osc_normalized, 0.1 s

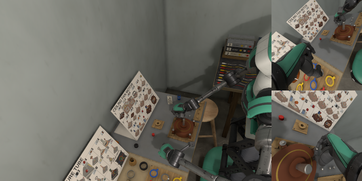R 459 -43 59, 0 0 -100, 94 -34 0, 2, tips 18 35 106, 18 59 108, 6 44 64, -10 41 58, -21 41 52. L 401 320 188, -11 -14 -98, -82 58 1, 31, tips 16 -15 107, 16 -78 108, 6 -44 75, -10 -40 66, -22 -39 59. Base. Camera 237 837 1235, 37 -62 -70, -91 -39 -13

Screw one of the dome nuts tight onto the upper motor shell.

[0.004, 0.003, 0.002, -0.003, -0.002, 0.327, 0.92, 0.000, 0.000, 0.000, -0.004, 0.007, 0.001, 0.000, 0.000, 0.000, 0.000, 0.000, 0.000, 0.000, 0.000, 0.000, 0.000, 0.000, 0.000, 0.000, 0.000, 0.000, 0.34, 0.000, 0.000, 0.000, 0.000, 0.000, 0.000, 0.000, 0.000, 0.000, 0.000, 0.000, 0.000, 0.000, 0.000, 0.000, 0.000, 0.000, 0.000]
